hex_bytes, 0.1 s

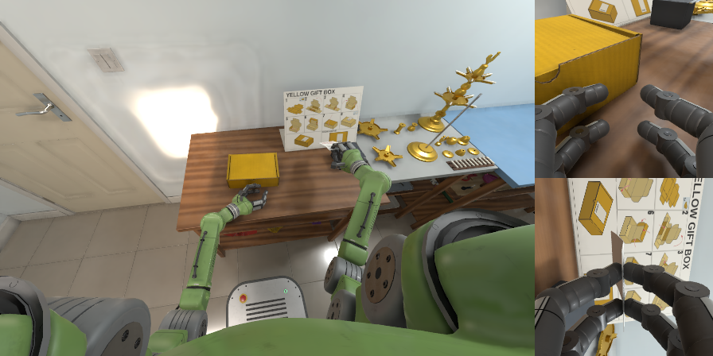R 303 560 549, -17 32 93, -6 -95 31, 0, tips 18 -6 146, 18 6 146, -18 5 146, -18 -6 146. L -28 699 410, 67 27 69, 71 0 -70, 27, tips 18 21 147, 18 -22 146, -18 -21 147, -18 21 147. Base. Head -8 55. Camera 1515, 0 82 57, 100 0 0

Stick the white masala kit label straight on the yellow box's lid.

9527EA7F77FC7C2820FFF800800800800800800800800800800800800800800800800800800CA2800800800800800800800800800800800800800800800800800
